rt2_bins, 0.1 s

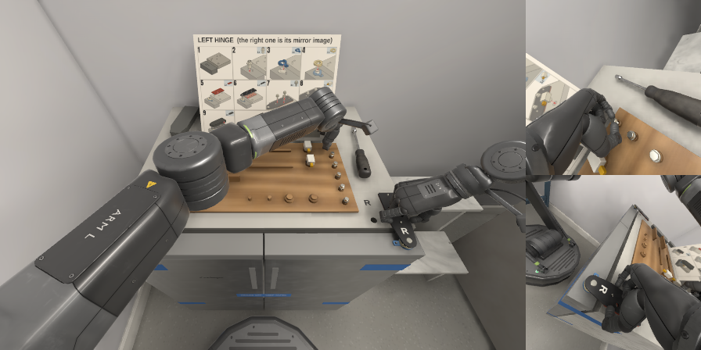R 377 -329 0, 3 -2 -100, 0 100 -1, 26, tips 16 19 107, 16 74 108, 6 45 63, -10 43 56, -22 42 51. L 635 -207 21, 8 -4 -100, -87 49 -9, 1, tips 17 -34 106, 19 -57 108, 6 -43 69, -10 -41 61, -21 -40 55. Base. Head 0 43. Camera 131 -4 464, 65 0 -76, 0 -100 0

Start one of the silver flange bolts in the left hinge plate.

0 128 128 128 128 128 128 189 128 126 129 128 130 129 128 128 128 128 128 128 128 128 128 127 130 134 126 128 132 255 128 128 128 128 128 128 128 128 128 128 128 128 128 128 128 128 128 128 128 128
